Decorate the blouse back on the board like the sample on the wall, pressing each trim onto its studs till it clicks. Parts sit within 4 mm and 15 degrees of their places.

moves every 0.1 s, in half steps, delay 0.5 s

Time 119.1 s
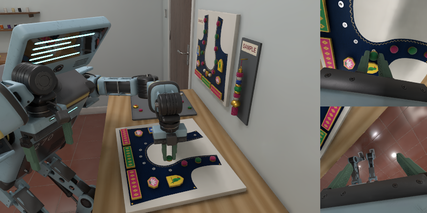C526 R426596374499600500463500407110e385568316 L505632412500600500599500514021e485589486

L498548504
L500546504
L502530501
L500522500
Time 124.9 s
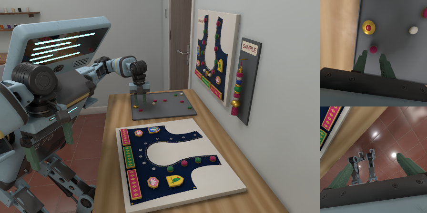C526 R426596374499600500463500407110e385568316 L470638540500600500599500514031e412592591

hold
hold
L500500500500500500468
hold
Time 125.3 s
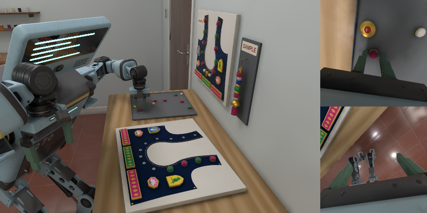C526 R426596374499600500463500407110e385568316 L469645541500600500599500514031e411592591

hold
hold
L500498500
L500484500
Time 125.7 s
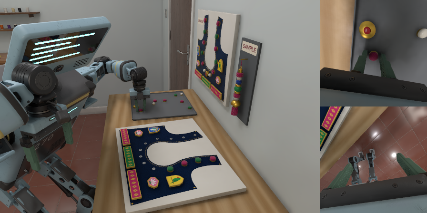C526 R426596374499600500463500407110e385568316 L470646541500600500599500514030e411592591

L501468498e504506500
L502450486e520508498
L504440469e538504496
L512450440e571500490
L516468414e599498480
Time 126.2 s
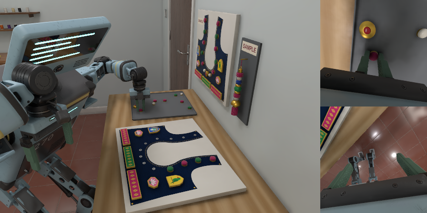C526 R426596374499600500463500407110e385568316 L469646541500600500599500514021e411592591

L517484401e612500470
L516496398
L518500399
L518500399
